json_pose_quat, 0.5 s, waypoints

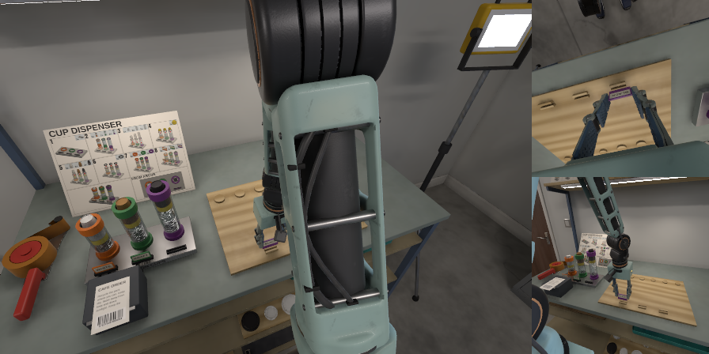R 414 -70 75, 17 0 -99, 0 100 0, 49. Base. Camera -1 104 691, 71 -27 -65, -36 -93 0
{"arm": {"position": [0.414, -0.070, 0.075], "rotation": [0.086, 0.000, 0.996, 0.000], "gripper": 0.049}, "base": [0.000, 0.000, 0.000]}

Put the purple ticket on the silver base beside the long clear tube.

{"arm": {"position": [0.446, 0.022, 0.108], "rotation": [0.084, 0.000, 0.996, -0.001], "gripper": 0.043}}
